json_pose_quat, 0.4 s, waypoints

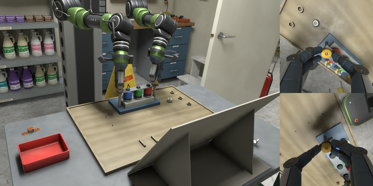R 613 -89 121, -6 3 -100, -90 42 6, 21, tips 0 -21 145, 12 18 146, -12 17 147. L 612 84 120, -1 1 -100, 59 -81 -1, 21, tips 0 21 146, 12 -17 147, -12 -18 147. Base. Camera 1354 -479 523, -74 49 -45, 52 85 7
{"right": {"position": [0.613, -0.089, 0.121], "rotation": [0.016, 0.537, -0.843, -0.028], "gripper": 0.021, "thumb": [0.000, -0.021, 0.145], "index": [0.012, 0.018, 0.146], "middle": [-0.012, 0.017, 0.147]}, "left": {"position": [0.612, 0.084, 0.120], "rotation": [0.007, -0.951, -0.309, 0.001], "gripper": 0.021, "thumb": [0.000, 0.021, 0.146], "index": [0.012, -0.017, 0.147], "middle": [-0.012, -0.018, 0.147]}, "base": [0.000, 0.000, 0.000]}

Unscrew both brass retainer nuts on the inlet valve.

{"right": {"position": [0.614, -0.089, 0.121], "rotation": [0.002, 0.113, -0.993, -0.027], "gripper": 0.027, "thumb": [0.000, -0.022, 0.144], "index": [0.012, 0.021, 0.147], "middle": [-0.012, 0.022, 0.147]}, "left": {"position": [0.612, 0.083, 0.121], "rotation": [0.003, -0.984, 0.181, -0.001], "gripper": 0.029, "thumb": [0.000, 0.023, 0.145], "index": [0.012, -0.024, 0.147], "middle": [-0.012, -0.022, 0.147]}, "base": [0.000, 0.000, 0.001]}
